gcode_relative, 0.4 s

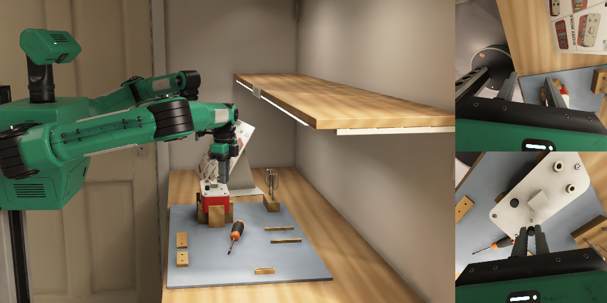R 591 70 150, 0 1 -100, 42 91 1, 14. L 463 340 237, -1 0 -100, 97 -25 0, 50. Base. Camera 595 -1499 577, 0 98 -21, 100 -1 -1

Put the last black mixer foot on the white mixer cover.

T1 G91 G1 X-5.1 Y5.2 Z-4.5 A0.0 B0.3 C0.0 S0.0
